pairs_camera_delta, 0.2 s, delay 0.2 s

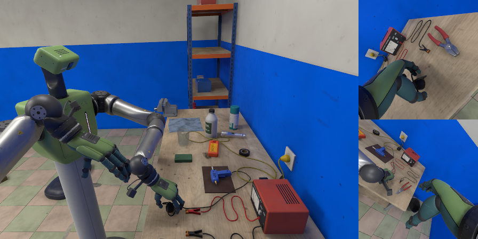R -200 148 568, 4 92 39, 100 -4 -1, 96, tips 15 -12 123, 21 106 124, 4 106 125, -13 107 122, -28 104 102. L -41 353 830, 8 85 53, -95 -9 29, 56, tips 15 -11 124, 24 -82 126, 6 -82 125, -10 -40 66, -21 -39 59. Camera 1583, -4 -92 -39

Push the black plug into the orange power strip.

R: position x=+0 y=+0 z=+0 | L: position x=+4 y=-3 z=+8 rotation rx=+0.0 ry=-5.0 rz=-2.2 grip=+1 thumb thumb_x=+0 thumb_y=+0 thumb_z=+0 index index_x=+0 index_y=+0 index_z=+0 middle middle_x=+0 middle_y=+0 middle_z=+0 ring ring_x=+0 ring_y=+0 ring_z=+0 little little_x=-1 little_y=+0 little_z=+0
